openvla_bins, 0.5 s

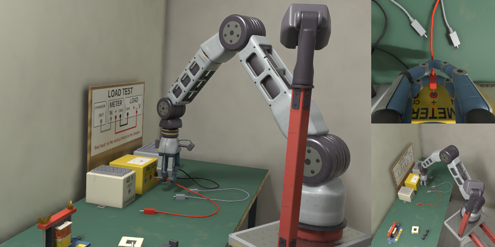R -61 194 1579, -5 99 15, -30 13 -94, 0, tips 19 -3 146, 18 5 147, -18 11 146, -18 -12 146. Base. Camera 492, 6 -99 -16

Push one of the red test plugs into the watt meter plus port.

120 126 130 122 130 111 0 128 128 128 128 128 128 128 128 128 128 128 128 128 128 128
